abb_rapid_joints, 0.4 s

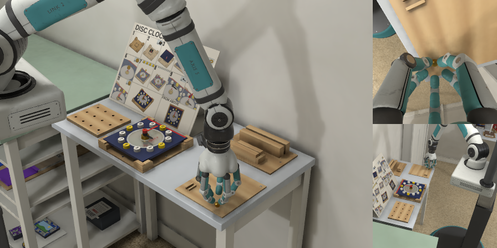R joints 36 55 101 0 24 29, 475 -302 42, 0 0 -100, 43 -91 0, 26, tips 0 -21 147, 20 -7 147, 12 17 146, -12 17 147, -20 -6 147. Torso joints 787. Base. Camera -260 -1207 923, 50 71 -49, 81 -58 -1
MoveAbsJ [36.1,54.6,101.3,0.1,23.9,28.6], vmax, fine, tool0;
g_MoveTo 25.6;
Set_thumb [0.0,-20.5,146.5];
Set_index [19.8,-6.8,146.6];
Set_middle [12.1,17.2,146.2];
Set_ring [-12.4,16.7,146.7];
Set_little [-19.9,-6.5,146.6];
Set_torso [787.2];
Set_base [0.0,0.0,0.0];

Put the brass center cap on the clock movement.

MoveAbsJ [36.2,57.2,99.9,0.1,22.7,28.1], vmax, fine, tool0;
g_MoveTo 25.5;
Set_thumb [0.0,-20.6,146.5];
Set_index [19.1,-6.0,146.8];
Set_middle [12.3,17.2,146.2];
Set_ring [-12.1,16.2,145.9];
Set_little [-20.1,-6.4,146.5];
